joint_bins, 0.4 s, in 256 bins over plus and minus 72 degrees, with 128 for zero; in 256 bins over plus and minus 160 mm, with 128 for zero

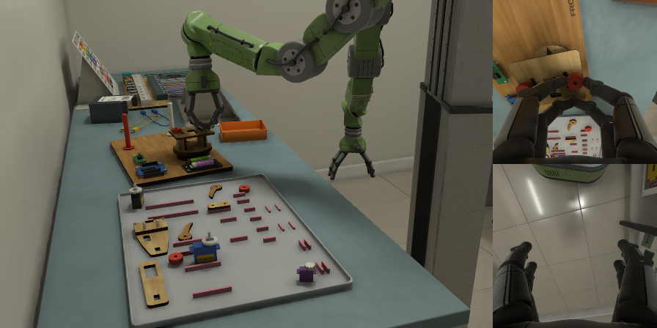R joints 92 -14 25 45 162 66 62, 71 -459 601, 0 0 -100, 99 13 0, 126, tips 18 -74 147, 18 74 147, -18 74 147, -18 -74 147. L joints -29 33 2 73 117 147 162, 528 -26 923, -3 10 -99, -97 -24 1, 19, tips 18 17 146, 18 -17 146, -18 -6 142, -18 6 142. Torso joints 788. Base. Camera 314 1284 1314, 8 -93 -36, -100 -7 -3

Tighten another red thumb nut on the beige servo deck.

128 128 128 128 128 128 128 255 128 128 128 128 128 128 128 128 128 128 128 128 128 128 129 128 128 128 123 7 128 128 128 128 128 129 128 128 129 128 129 128 128 128 128 128
